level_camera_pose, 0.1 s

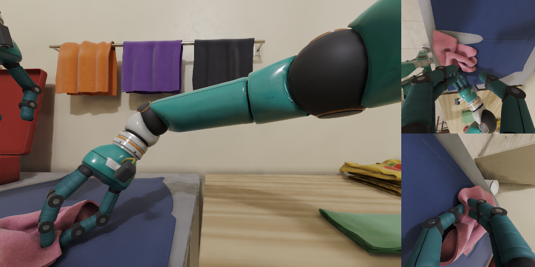R -211 145 254, -49 75 -45, -55 -66 -51, 2, tips 0 -14 147, 12 6 148, -12 6 147. L -327 -35 292, 17 98 14, 7 -15 99, 40, tips 0 29 145, 12 -28 147, -12 -28 146. Base. Head 6 0. Camera 960, 0 0 100, 100 0 0
R447536313451575455445434449002t500500500i500500500m500500500 L418491323517598514507485599040t500500500i500500500m500500500 B500500500 E500500

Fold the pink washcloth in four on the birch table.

R447535314452576456445435448000t500519491i500485493m500488494
